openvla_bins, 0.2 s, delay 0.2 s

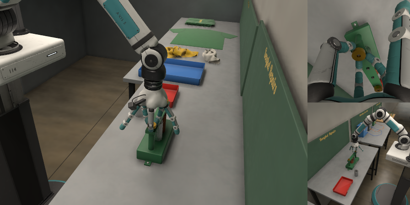R -8 78 904, -4 87 50, 7 -50 87, 32, tips 0 -24 146, 99 -32 141, 13 20 146, -14 20 147, -89 -29 145. Base. Camera 676, 3 -87 -50

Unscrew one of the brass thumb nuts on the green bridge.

128 128 127 125 197 168 59 128 127 129 132 127 125 128 128 128 127 129 128 119 125 123 128 128 128
